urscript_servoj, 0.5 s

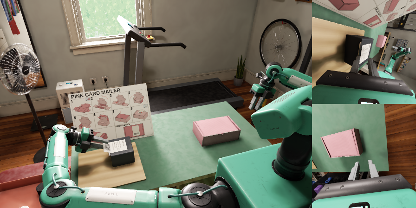R joints 98 62 -78 107 -71 95 -128, 535 -294 195, 2 26 -97, -5 -96 -26, 28. L joints 89 71 -95 69 152 -90 -6, 587 481 112, 0 -87 -50, 0 -50 87, 25. Torso joints 577. Base. Camera -248 456 844, 81 -23 -54, -28 -96 -2
servoj([1.7096, 1.0831, -1.3688, 1.8739, -1.2422, 1.6500, -2.2396]) # right
rq_move(190) # right
servoj([1.5550, 1.2465, -1.6553, 1.1991, 2.6489, -1.5630, -0.1062]) # left
rq_move(196) # left
set_torso([0.577])
set_base([0.000, 0.000, 0.0000])

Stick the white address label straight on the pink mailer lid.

servoj([1.5419, 1.2432, -1.6543, 1.1829, 2.6504, -1.5682, -0.1225]) # left
rq_move(198) # left
set_base([0.000, 0.000, -0.0001])
